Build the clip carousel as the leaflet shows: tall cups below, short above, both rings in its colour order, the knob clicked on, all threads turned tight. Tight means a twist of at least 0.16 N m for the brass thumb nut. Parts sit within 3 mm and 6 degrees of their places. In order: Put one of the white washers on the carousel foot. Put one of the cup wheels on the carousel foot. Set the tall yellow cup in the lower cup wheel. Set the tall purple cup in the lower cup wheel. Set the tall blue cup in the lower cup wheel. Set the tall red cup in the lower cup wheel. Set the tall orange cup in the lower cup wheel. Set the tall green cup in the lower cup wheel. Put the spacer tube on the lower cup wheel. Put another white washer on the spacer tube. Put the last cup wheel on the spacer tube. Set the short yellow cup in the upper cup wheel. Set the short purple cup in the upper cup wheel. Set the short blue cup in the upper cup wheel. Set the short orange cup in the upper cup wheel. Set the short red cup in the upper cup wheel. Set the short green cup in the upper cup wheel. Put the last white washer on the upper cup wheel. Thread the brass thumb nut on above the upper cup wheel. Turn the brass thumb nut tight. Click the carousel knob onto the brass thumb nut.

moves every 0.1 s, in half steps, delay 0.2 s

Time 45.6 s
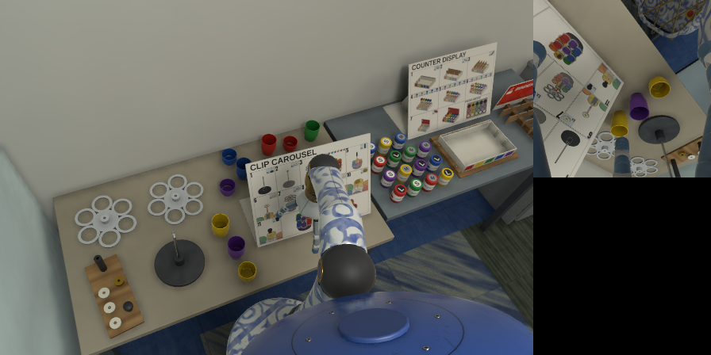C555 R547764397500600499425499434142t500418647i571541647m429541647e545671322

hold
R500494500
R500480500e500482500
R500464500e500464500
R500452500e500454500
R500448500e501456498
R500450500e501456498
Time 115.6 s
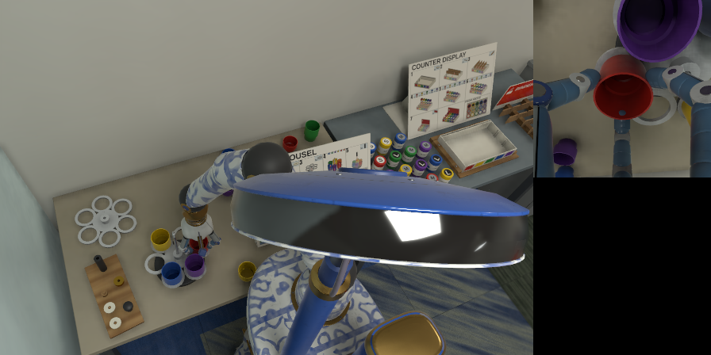C555 R471800397500600500404500527049t500469646i529517646m471517646e512671376

Rt500501500i499500500m501500500
R500500500500502500500t500499500i501500500m499501500
R500498500t500498500i501501500m499501500
R500484500t500498500i502501500m498501500
R504468500500502500500t500497500i502501500m498501500
R522454499500504500500t500492500i507504500m493504500
R542448498500508500500t500492500i506503500m494503500
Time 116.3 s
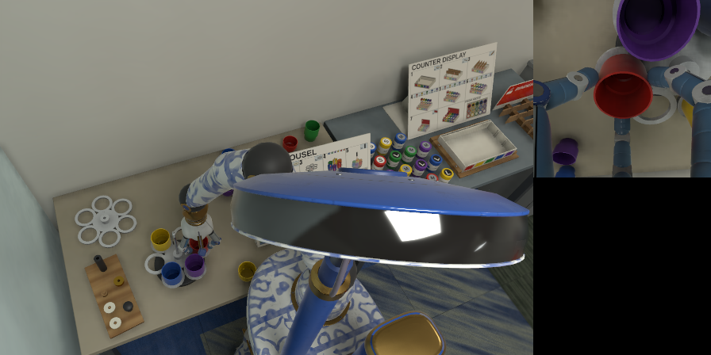C555 R470798397500600500404500528054t500466647i531518647m469518647e513670375

R570444503500514500500
R597446510498518500500i502501500
R615456521498520500500
R623470531500520498500
R626484537500520498500
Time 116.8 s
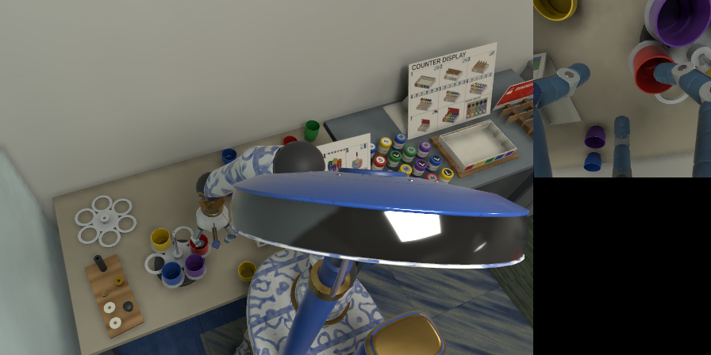C555 R484785398499600500407499537069t500458647i537521646m463521647e529661369

R626492541500520498500
R626500545500520498500
R626506547500520496500
R624512545500520496500
R626516545500520498500
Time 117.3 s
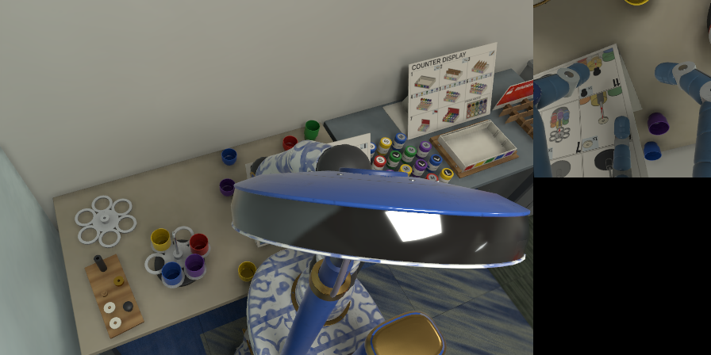C555 R517781408498600500415499553069t500457647i537521646m463521647e547656364

R628518541500520498500
R630520537500518496500
R629522531502518496500
R631524524502520496500
R631526514500520496500
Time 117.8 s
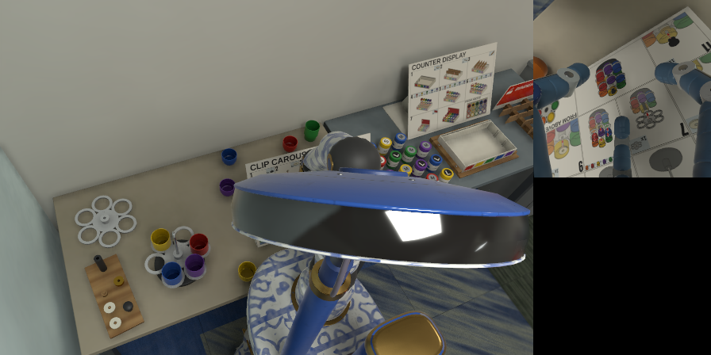C555 R549785418498600499426499567069t500457647i537521646m463521647e551657370

R628528507500520496500
R616534495500518498500
R598540488500516498500
R564542489
R532540493
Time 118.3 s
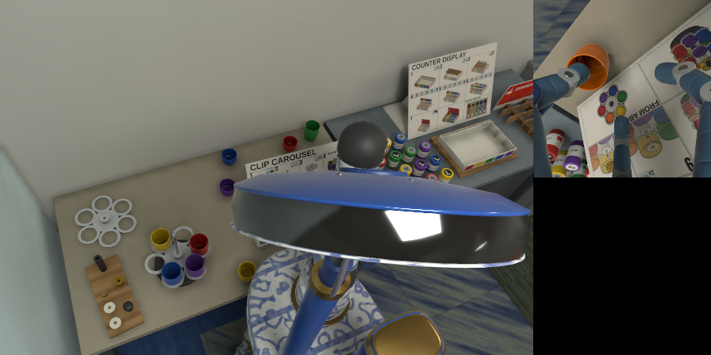C555 R582792421498600499438499579069t500457647i537521646m463521647e559661384

R512526495
hold
hold
hold
R502516502t500505500i496498500m504498500
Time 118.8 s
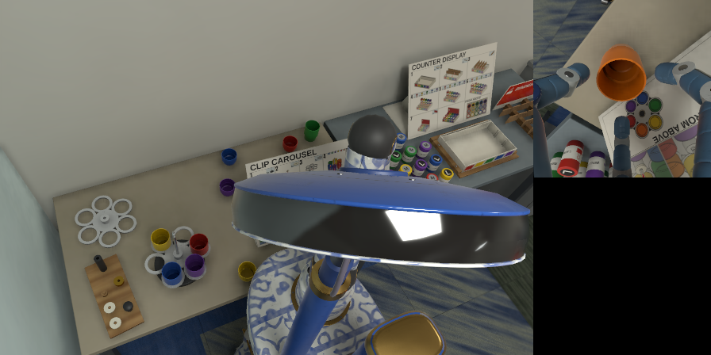C555 R591800419499600499441500581069t500457647i537521646m463521647e565665392

R502532502
R502536500t500505500i496498500m504498500
R500528498502498500500t500505500i496498500m504497500
R500516498t500505500i496498500m504497500
R500506500t500505500i496498500m505497500
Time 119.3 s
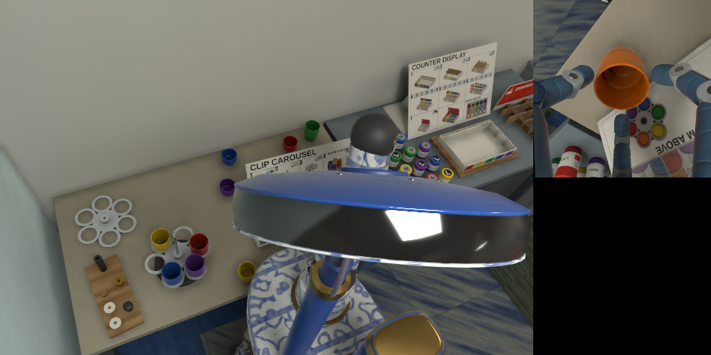C555 R591805420499600499441500581061t500462647i534520647m466519647e568668396

R500502502500502498500t500505500i496498500m505498500
R498498500t500501500i496497500m502500500
R496488500500502500500t500503499i496498499m504498499
R490474500t500506498i492495497m508495497e475486485
R472462501500502500500t500510497i488494496m512493496
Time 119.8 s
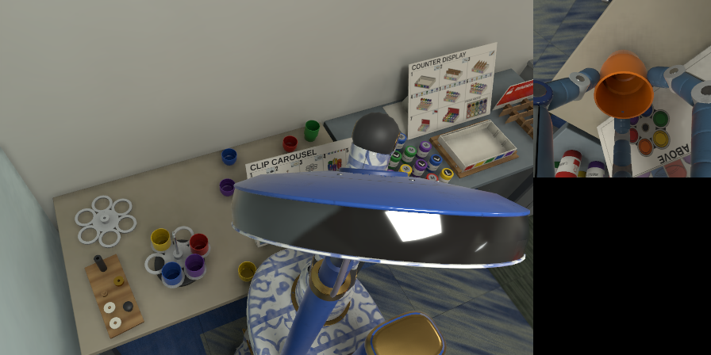C555 R591807420500600500442500581051t500468647i530517647m471517647e569669397

R448452504500504500500t500509497
R426444503500508500500
R408440500500508500500
R396444496498508500500
R390448493498510502500
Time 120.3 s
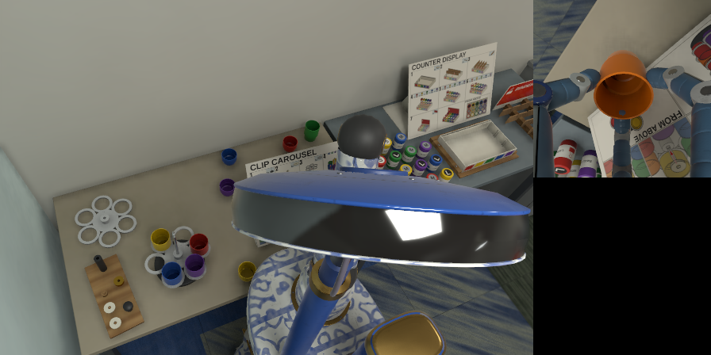C555 R581796420500600500444500583049t500469646i529517646m471516646e558662388

R387454489500510502500
R385458487500510502500
R383462483498510502500
R383466481498510502500
R381470481500510502500
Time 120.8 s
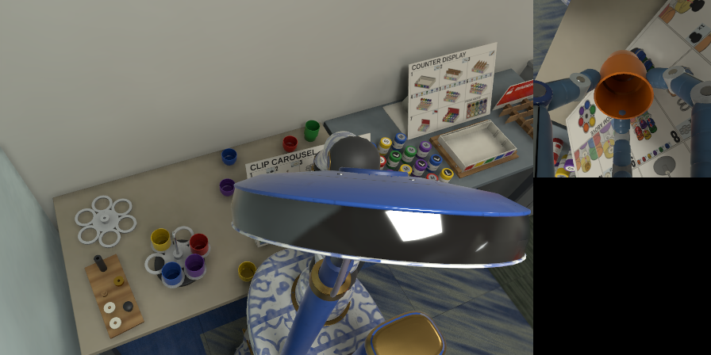C555 R552783418500600500452500588049t500469646i529517646m471516646e551656368

R379472479500508502500
R379476479498508502500
R379480481498510502500
R377484481498510502500
R375486481500508502500
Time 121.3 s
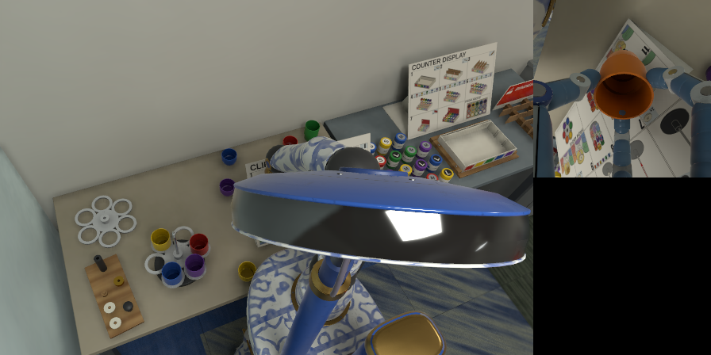C555 R521775413501600500459500591049t500469646i529517646m471516646e549655362

R377490485500508502500
R377494487500510504500
R373502489498510504500
R376508491498508502500
R382522497500508502500
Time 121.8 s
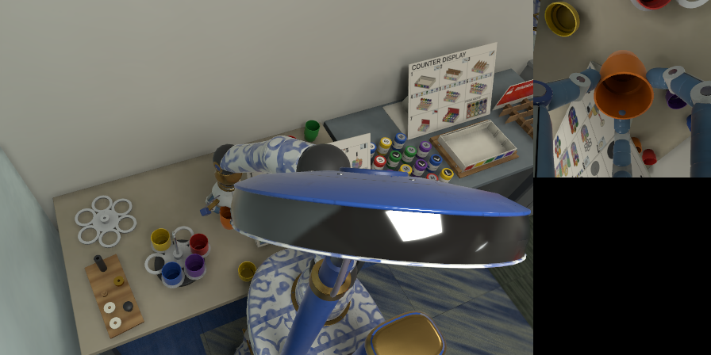C555 R489772408501600500468500595049t500469646i529517646m471516646e535658366

R392536501500508502500e415542516
R416552502i490493496m511493496
R442560502500502504500
R470556503
R486546503
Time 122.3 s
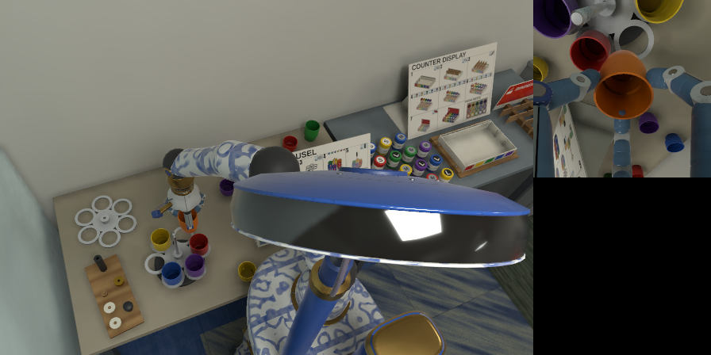C555 R461779407502600499474501597049t500469646i529517646m471516646e514668370

R496526502
R500510502
hold
R500500500
hold
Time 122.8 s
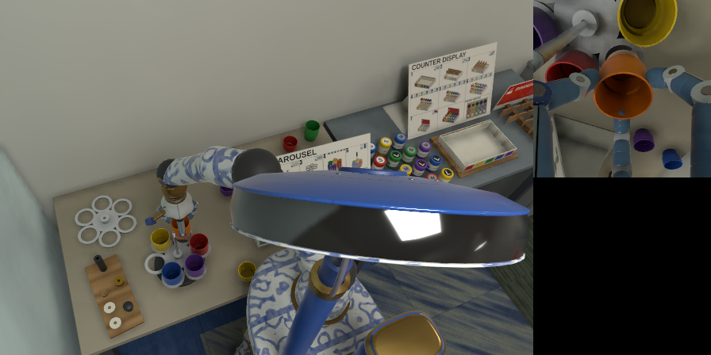C555 R457789408500600499475501597049t500468646i529517646m472516646e508673373

hold
R502508500
R502516498500500498500
R502516498
R500514500
R500512500
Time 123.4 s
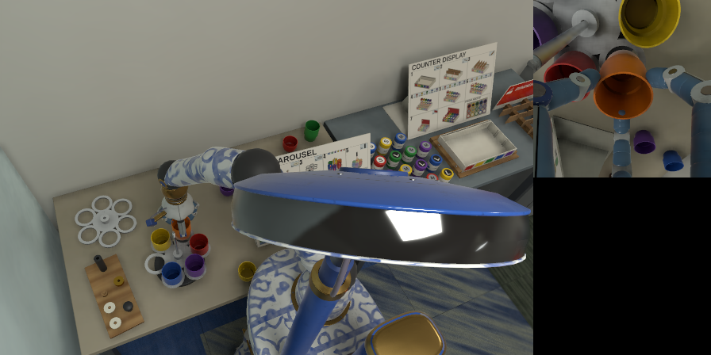C555 R457790407500600499475501597049t500468646i529517646m472516646e507673374

R500514500
R500518500
R502524500
R500524500
R500520500
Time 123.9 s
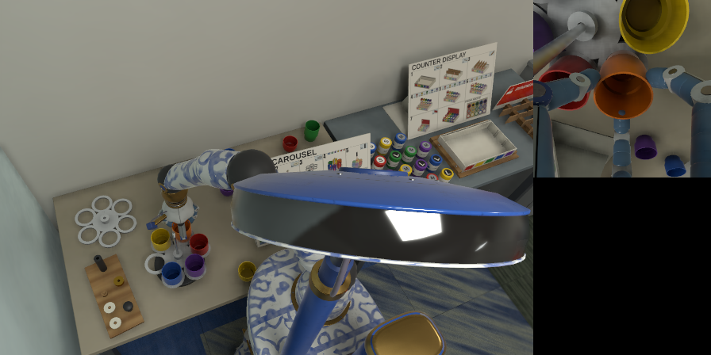C555 R457795407501600499475501597049t500468646i529517646m472516646e505675375

R500514500
R500510500
hold
hold
hold
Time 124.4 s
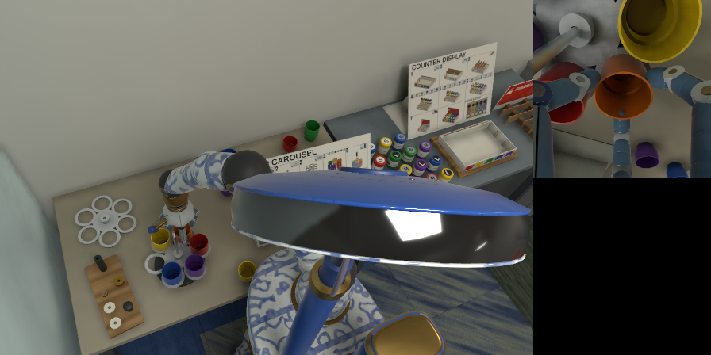C555 R457800407501600499475501597049t500468646i529517646m472516646e503678376

Rt500504499i495497499m505496499
R500500500500502500500t500499500i499500500m501500500
Ri501500500m499501500
R502496500500502500500t500499500i501501500m499501500
R502484500t500498500i502501500m498501500
R502472502t500497500i502501500m498501500
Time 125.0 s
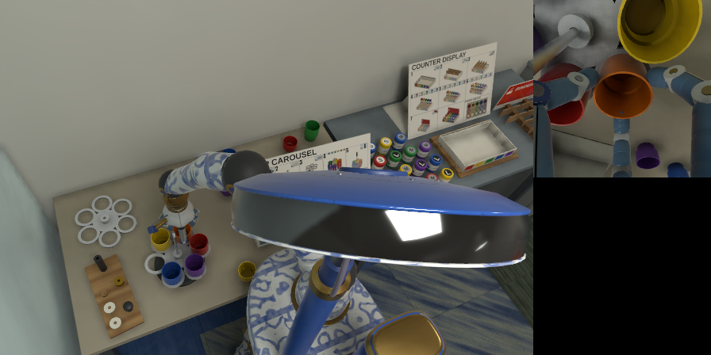C555 R457800407501600499475501597052t500467646i530517646m470517647e503678376

R509468514t500491500i507504500m493504500
R517468531i505503500
R530466555
R543466572i502501500
R554468588
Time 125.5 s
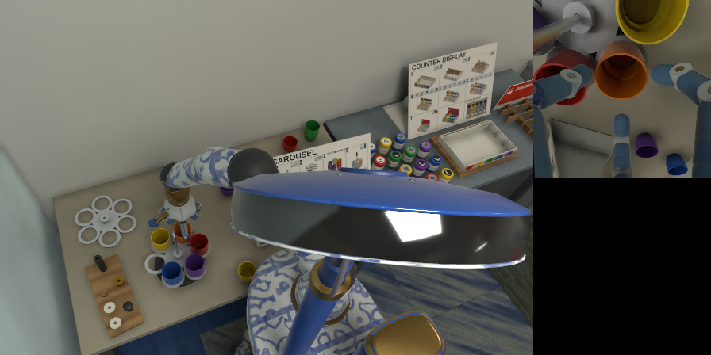C555 R459793410501600499476501597066t500459647i536520646m465520647e506675376

R560472596
R566478599
R570486597
R574494597
R578500593
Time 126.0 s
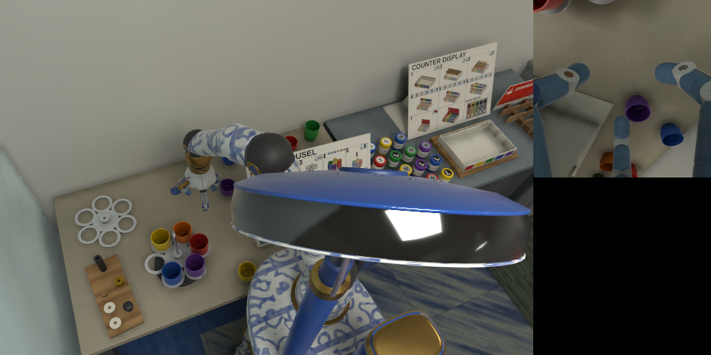C555 R473786433500600499476501597069t500457646i537521646m463521647e515673385

R584506587
R590512582
R593518574
R597520570
R601524564
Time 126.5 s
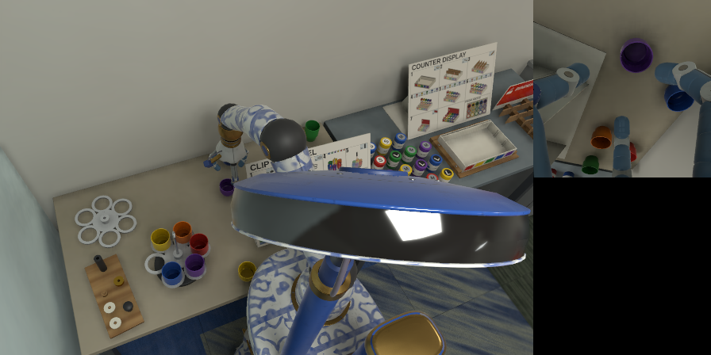C555 R494786457500600499476501597070t500457646i537521646m463521647e522676398

R603526558
R606528550
R606528544
R596526536
R583524529
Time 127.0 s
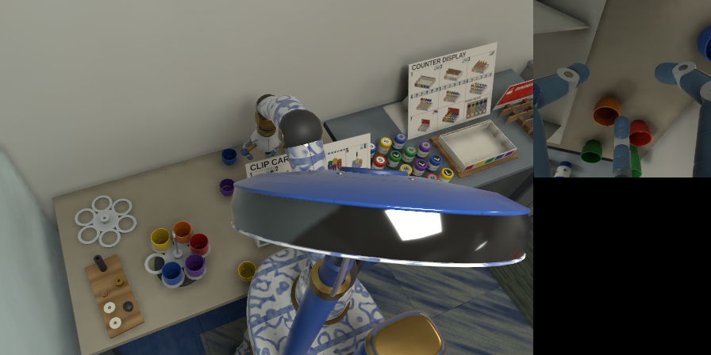C555 R521793473500600499476501597070t500457646i537521646m463521647e533681410

R563522521
R543520512
R520510505
R506502502
hold
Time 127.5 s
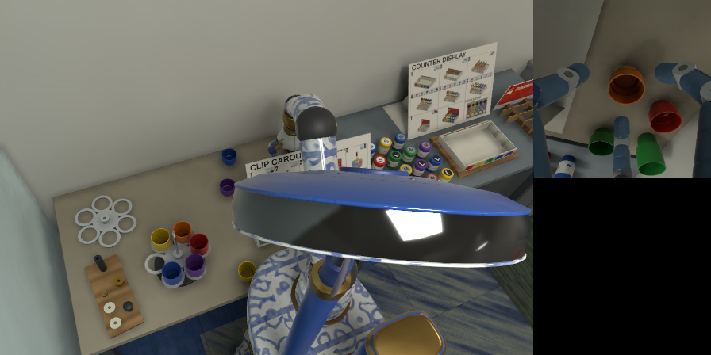C555 R540799480500600499476501597070t500457646i537521646m463521647e542686417

hold
B501499499
B506498500
B514496500
B524494500
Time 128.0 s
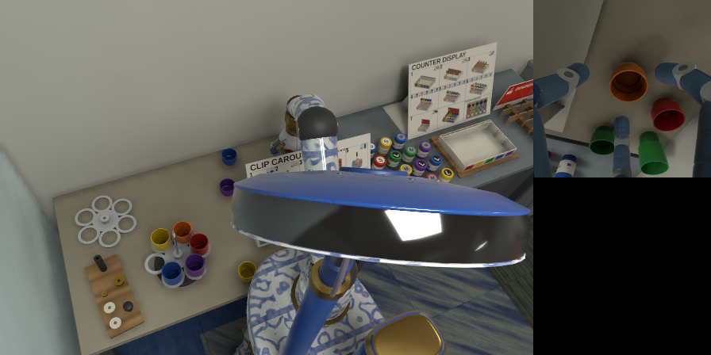C555 R541799481500600499476501597070t500457646i537521646m463521647e543686417

B531493500
B534492500
B532492500
B528493500
B520495500
